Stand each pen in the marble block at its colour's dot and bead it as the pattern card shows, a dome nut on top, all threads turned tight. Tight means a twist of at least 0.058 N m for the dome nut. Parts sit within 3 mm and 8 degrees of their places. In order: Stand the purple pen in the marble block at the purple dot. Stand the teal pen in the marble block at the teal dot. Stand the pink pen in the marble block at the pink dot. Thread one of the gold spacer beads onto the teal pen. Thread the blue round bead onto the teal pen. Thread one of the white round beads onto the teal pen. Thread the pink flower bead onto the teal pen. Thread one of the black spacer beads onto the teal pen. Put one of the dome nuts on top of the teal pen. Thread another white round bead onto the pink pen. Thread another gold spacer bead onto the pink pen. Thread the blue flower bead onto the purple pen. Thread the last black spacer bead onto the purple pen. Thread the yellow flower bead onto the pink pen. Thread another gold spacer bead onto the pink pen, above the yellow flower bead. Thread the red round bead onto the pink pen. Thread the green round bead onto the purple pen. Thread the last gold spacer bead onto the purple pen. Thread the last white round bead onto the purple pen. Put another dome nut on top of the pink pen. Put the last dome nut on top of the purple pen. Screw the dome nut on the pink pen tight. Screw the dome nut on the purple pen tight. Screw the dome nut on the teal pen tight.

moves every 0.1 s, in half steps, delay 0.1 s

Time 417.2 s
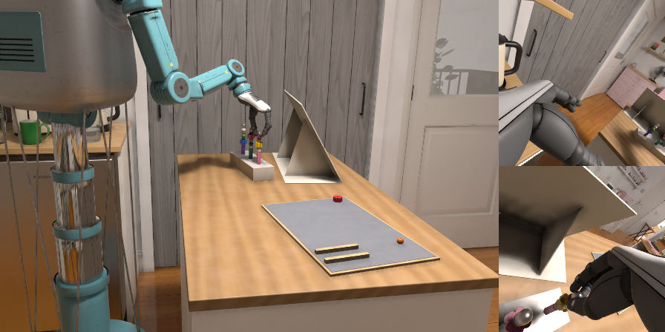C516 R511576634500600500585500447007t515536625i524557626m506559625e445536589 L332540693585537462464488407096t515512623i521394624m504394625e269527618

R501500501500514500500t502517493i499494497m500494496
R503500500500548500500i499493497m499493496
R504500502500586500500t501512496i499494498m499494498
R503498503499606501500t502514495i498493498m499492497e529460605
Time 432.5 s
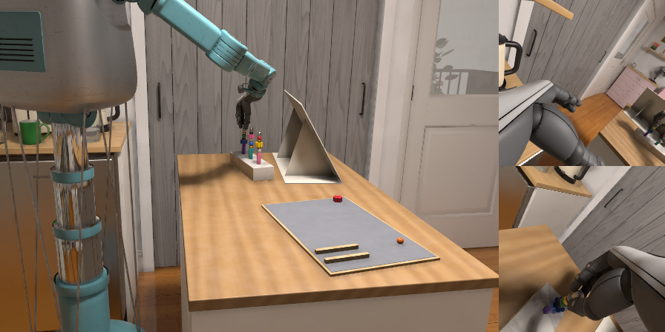C516 R498576668500600500456500590008t515536625i524558625m506560625e485509585 L332540693585537462464488407096t515512623i521394624m504394625e269527618

R501502499499536499500t501512496i499495498m500495498
R500500500499562499500t501513495i499494498m500494497e498502456
R496500498500576500500t501510496
R496500501501580501500t501509497m500495498
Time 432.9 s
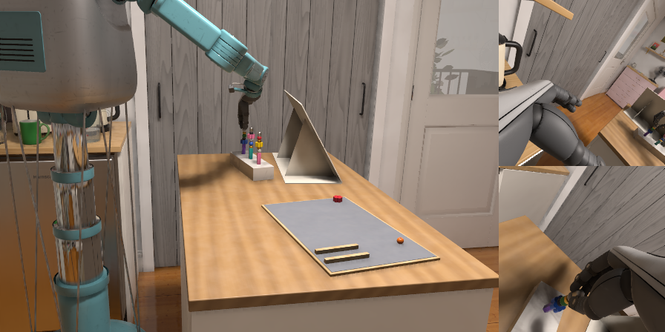C516 R498576667500600499493501600004t515539624i524557625m506559625e485509577 L332540693585537462464488407096t515512623i521394624m504394625e269527618

R497500503503580500500
R497500503501586499500t501511496e447558491
R499498501500598500500
R501498501500606500500t501511497
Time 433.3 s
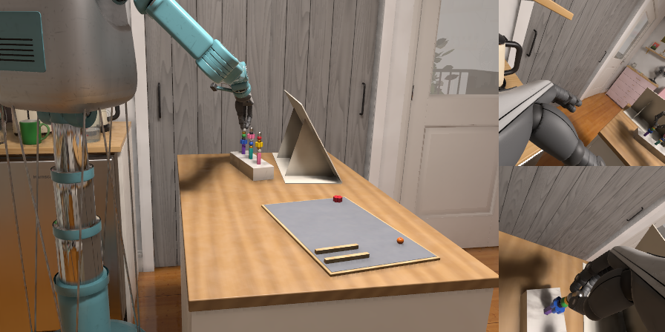C516 R497576668499600500554501584004t515538624i524557625m507559625e475519576 L332540693585537462464488407096t515512623i521394624m504394625e269527618

R501500501499608499500t501510497
R500500503499610499500t501509497
R500500503499610499500
R500500503499608499500t501508497i499496499m499496498
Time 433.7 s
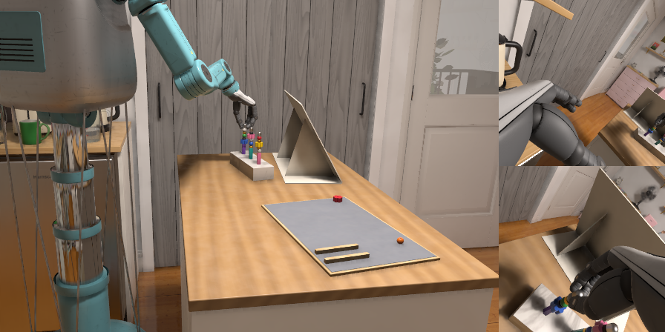C516 R498576668499600501598501521005t515538624i524557625m507559625e458531590 L332540693585537462464488407096t515512623i521394624m504394625e269527618

R497500503497608500500t501507498e454496610
R497500503497608500500
R498500504497608500500
R498500504499606501500m500497499
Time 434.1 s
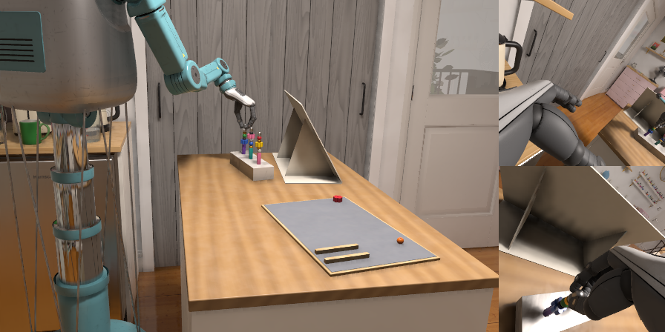C516 R498576669500600501583501445005t515538624i524557625m506558625e450527614 L332540693585537462464488407096t515512623i521394624m504394625e269527618

R499500501499606501500
R496500501499580501500
R494498502499536501500
Rt501506498i499497499
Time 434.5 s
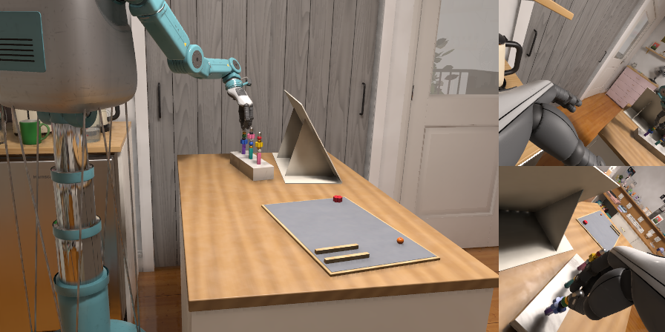C516 R498576669500600501542501409005t515538624i524557625m506559625e451515630 L332540693585537462464488407096t515512623i521394624m504394625e269527618

R500498500500500500500t500504499i499498499m501498499
Rt500503499
hold
R500500500t500504499
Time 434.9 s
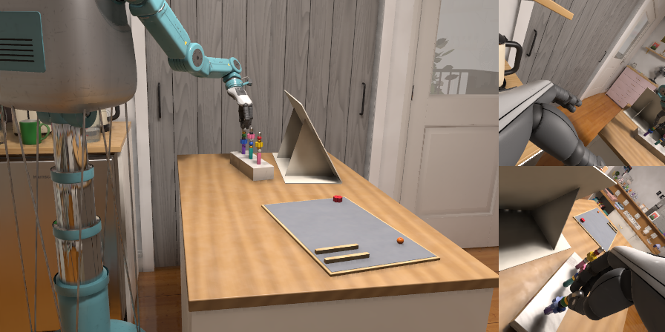C516 R498576669500600501542501409006t515537624i524557625m507559625e451515630 L332540693585537462464488407096t515512623i521394624m504394625e269527618

hold
hold
R500500500500498500500t500502499i500499500m500499500
R500500500500496500500t500499500i500501500m500501500
R500500500500494500500
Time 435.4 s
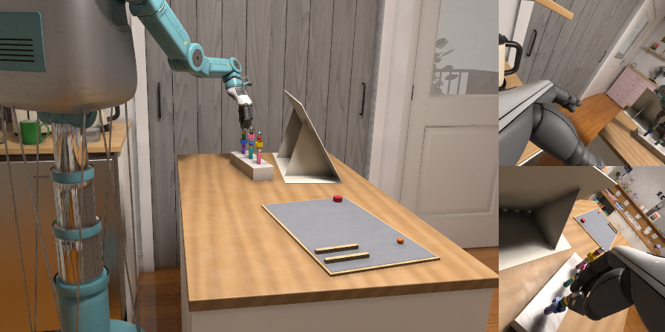C516 R498576669500600501543501410007t515536624i524558625m507559625e451516630 L332540693585537462464488407096t515512623i521394624m504394625e269527618

R500500500500492500500t500498500i500502500m500502500
R500500500500464500500t500498500i500503500m500502500
R500500500500424500500t500496500i500504500m500504500
R497500497500398500500t500495500e498568395
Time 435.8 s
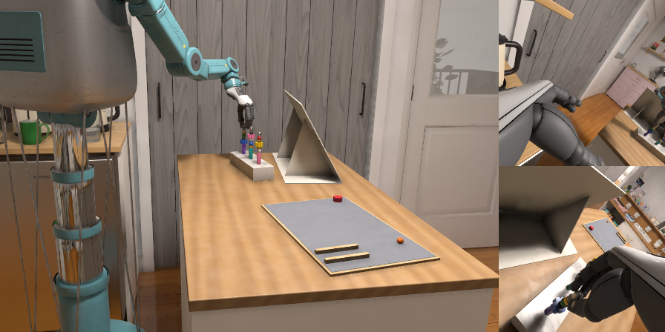C516 R498576669500600500567501426012t514534624i524561625m507562625e449523622 L332540693585537462464488407096t515512623i521394624m504394625e269527618

R497500497500392500500m500502500
R497502497500392500500i500501500
R500502497500392500500t501499500i500501500e540520385
R501500499501392501500
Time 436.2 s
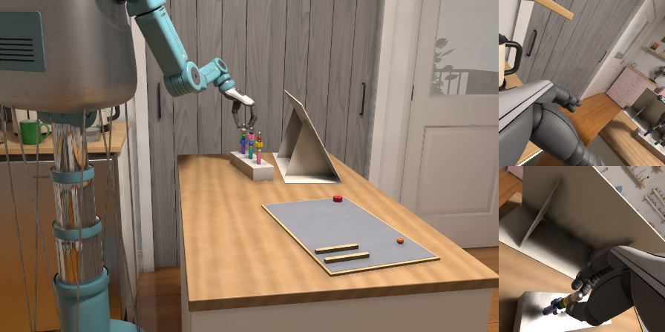C516 R497576668500600499600500496018t515530624i524563625m507564625e454531598 L332540693585537462464488407096t515512623i521394624m504394625e269527618

R501500499501392501500
R501500499501394501500e572466407
R503500497501394501500
R504500499501392501500
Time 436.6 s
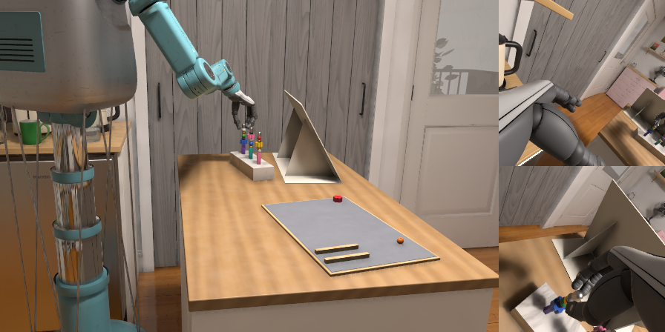C516 R497577668500600499573501569019t515530624i524563625m507564625e469525579 L332540693585537462464488407096t515512623i521394624m504394625e269527618

R503498500503392503500
R507496499503402503500
R510496499503416503500
R511498501501424501500
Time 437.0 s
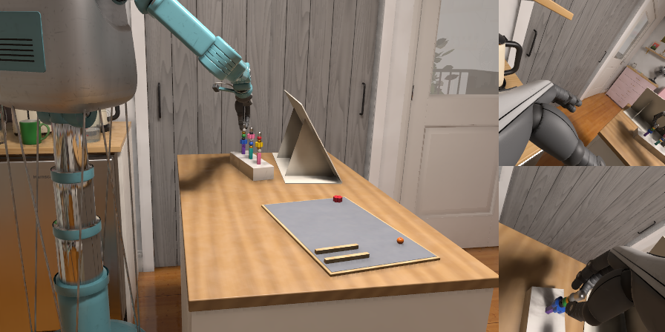C516 R497577667500600499508501600019t515530624i524563625m507564625e484510575 L332540693585537462464488407096t515512623i521394624m504394625e269527618

R510496502501424501500
R508496503501424501500
R505496503501430501500
R503498503501458501500
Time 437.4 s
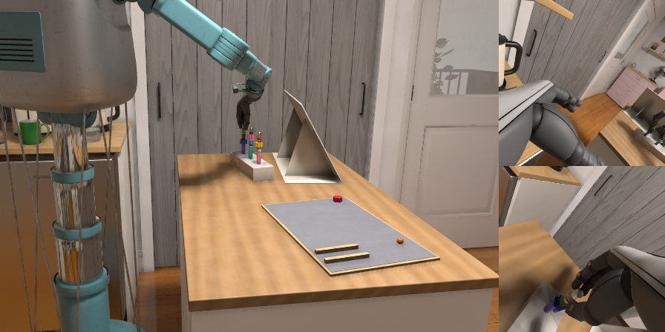C516 R498576668500600500456500590019t515530624i524563625m507564625e486508585 L332540693585537462464488407096t515512623i521394624m504394625e269527618

hold
R500500500
hold
Rt500504500i500497500m500496500
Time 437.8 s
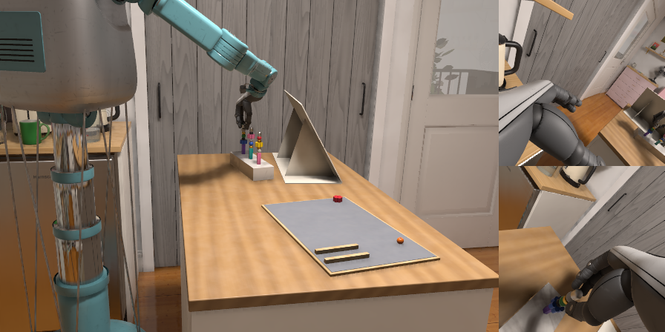C516 R498576668500600500450500587019t515530624i524563625m507564625e486508586 L332540692585537462464488407096t515512623i521394624m504394625e269527618

R500500500500504500500t500505500i500496500m500495500
R500500500500506500500
R501500499500508500500t500504500i500496500m500496500
R501500499500508500500t500504499i500498500m499498500
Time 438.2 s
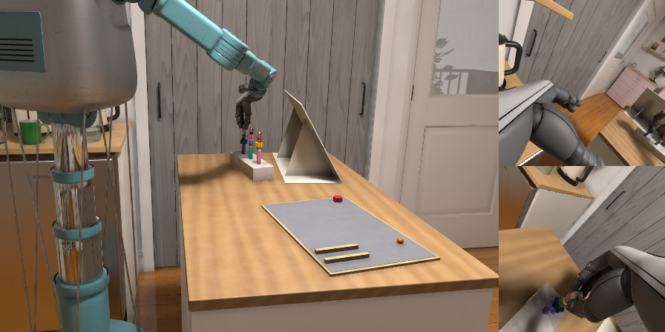C516 R498576668500600500454500589009t515535624i524560625m507559625e486508586 L332540693585537462464488407096t515512623i521394624m504394625e269527618

R500500500500506500500t501513496i499494498m499494497
R500500500499514499500t502520492i498491496m499491495
R500500500499542499500t502517494i498492497m500492496
R499500499500566500500t501515494
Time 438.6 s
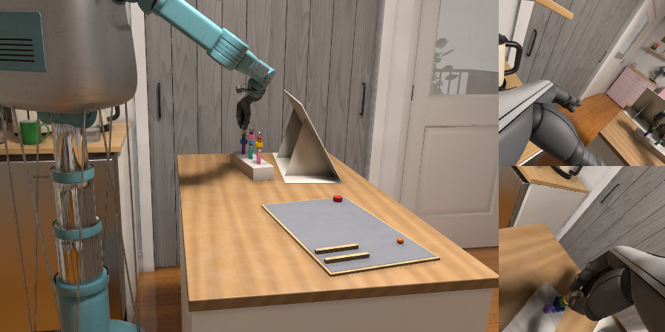C516 R498576668500600499468501595004t516539623i523558625m506557624e486507582 L332540693585537462464488407096t515512623i521394624m504394625e269527618

R497500497500574500500t501514495e494504457
R496500501501574501500t501513495
R497500503503576500500
R497500503500584500500t501512496m499494498
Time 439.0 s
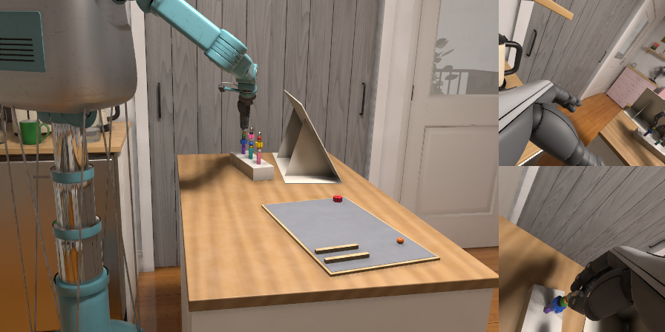C516 R497576668499600500522501598004t516538623i523558625m507557624e484510575 L332540693585537462464488407096t515512623i521394624m504394625e269527618

R499498501500598500500i499493498
R501498501501608499500t500511496
R501500501500610497500i499494498
R500500503499608499500t500510496m500495498
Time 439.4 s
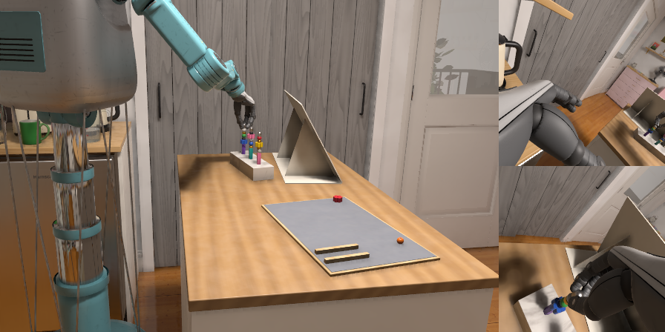C516 R497576668499600501582500557004t515538624i524558625m506557625e469525581 L332540692585537462464488407096t515512623i521394624m504394625e269527618

R500500503497608500500t500509497i499495498m500496498
R499500501497608500500
R497500503497608500500t501509497
R498500504497608500500
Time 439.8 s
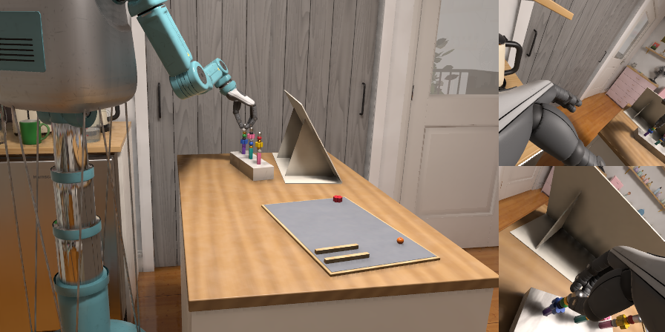C516 R498576668499600501598501481004t515538624i523557625m506557625e454530601 L332540693585537462464488407096t515512623i521394624m504394625e269527618

R498500504497608500500e474464616
R498500504499606501500
R500498503499606501500
R497498503499580501500
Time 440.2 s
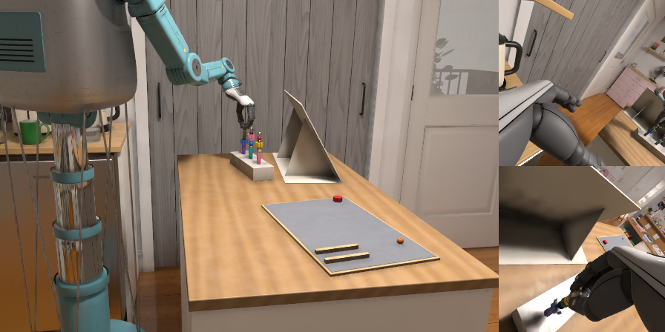C516 R498576669500600501556501417004t515537624i523557625m506557625e451520625 L332540693585537462464488407096t515512623i521394624m504394625e269527618

R494498502499536499500
R497498500499508499500
hold
hold
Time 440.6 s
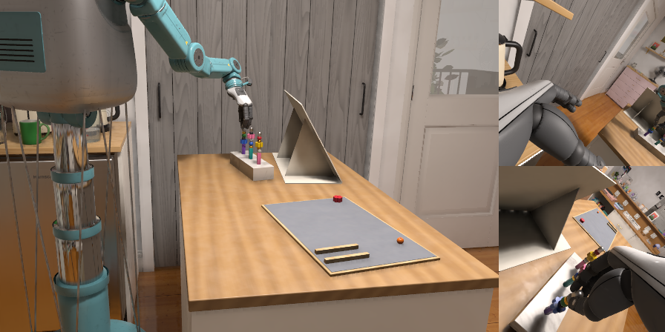C516 R497576669500600500542500409004t515538624i524557625m506557624e452515630 L332540692585537462464488407096t515512623i521394624m504394625e269527618

hold
R500500500500498500500t500504498i500498499m500498499
R500500500500494500500t500499500i500501500m500501500
R500500500500492500500
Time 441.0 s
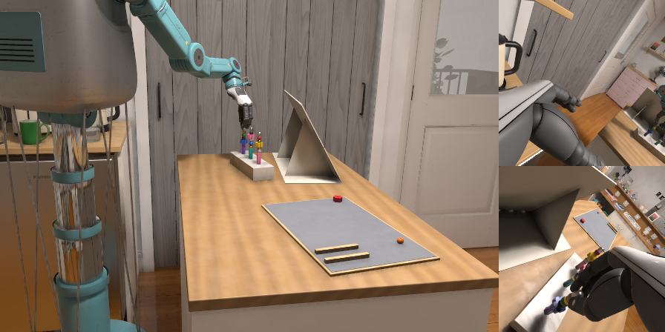C516 R497576669500600500543500410006t515537623i524558625m506557625e452516629 L332540693585537462464488407096t515512623i521394624m504394625e269527618

R500500500500486500500t500499500i500502500m500502500
R501500499500452500500t500498500i500502500m500502500
R500500497500416500500t500497500i500503500m500504500
R497500497500396500500t500497500e507562390
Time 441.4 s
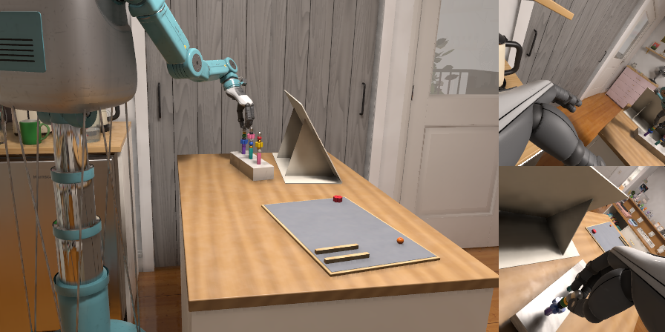C516 R498576669500600500571500430011t515534624i524561625m506560625e450524620 L332540693585537462464488407096t515512623i521394624m504394625e269527618

R497500497501392501500t500497500i500502500m500503500
R499502499501392501500t500497500
R500502500500392500500i500501501m500502501
R500500497500392500500t500498501e558492393
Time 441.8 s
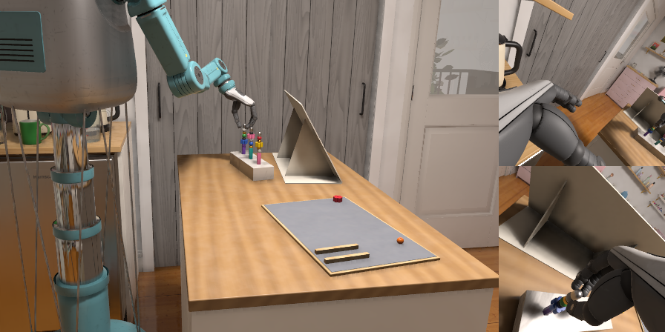C516 R497576668500600500600500502017t515531624i524563625m506563625e457531596 L332540693585537462464488407096t515512623i521394624m504394625e269527618

R502500496501392501500i500501500
R503500497501392501500
R503500500501394501500
R503498500501394501500
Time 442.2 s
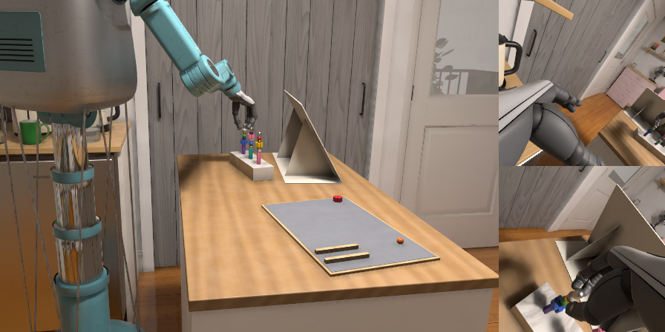C516 R497577668501600499568500573019t515530625i524563625m506564626e471523578 L332540692585537462464488407096t515512623i521394624m504394625e269527618

R504498499501394504500
R507498499501408504500
R511496501503422503500
R510496502501426501500e535456528
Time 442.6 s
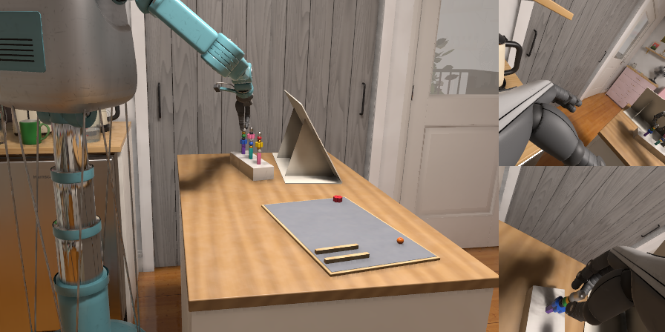C516 R497577667500600499505501600019t515530625i524564625m506564626e485509576 L332540693585537462464488407096t515512623i521394624m504394625e269527618

R510496502501426501500
R510496502501426501500
R504498504501436501500
R501498504503464500500
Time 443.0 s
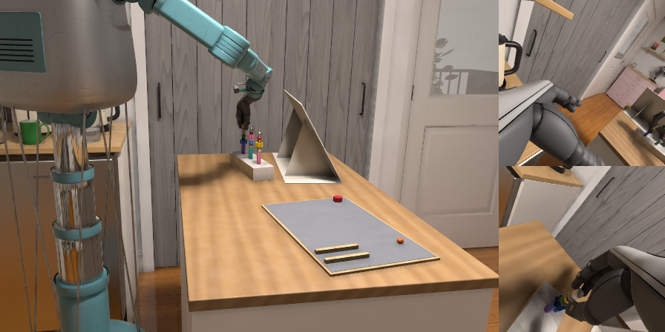C516 R498576668500600499455501589019t515530625i524564625m506564626e487506585 L332540693585537462464488407096t515512623i521394624m504394625e269527618

hold
R501498499500498500500
hold
hold
